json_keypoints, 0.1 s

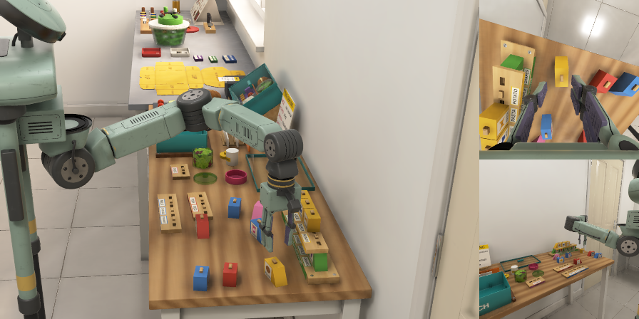R 698 -279 104, 0 0 -100, -99 -12 0, 43. Base. Camera 218 -1609 926, 25 88 -40, 96 -26 3
{"arm": {"points": [697.9, -279.7, 224.1, 729.3, -275.5, 104.2, 666.8, -283.1, 104.1]}, "base": [0.0, 0.0, 0.000]}

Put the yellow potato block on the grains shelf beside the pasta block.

{"arm": {"points": [693.1, -283.6, 207.9, 724.2, -279.8, 87.9, 661.7, -288.1, 87.9]}, "base": [0.1, 0.1, 0.000]}
